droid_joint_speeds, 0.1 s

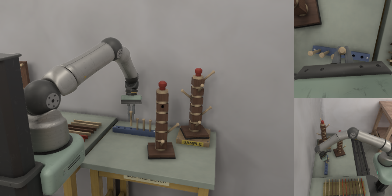R joints 17 68 19 63 -26 74 -7, 618 -108 832, -36 -8 -93, -23 97 0, 10. Torso joints 573. Base. Camera -635 -524 1391, 92 24 -32, 25 -97 1

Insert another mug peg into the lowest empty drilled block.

[0.18, -0.20, -0.02, 0.33, 0.30, -0.31, 0.54, 1.00, 0.000, 0.000, 0.000, 0.00]
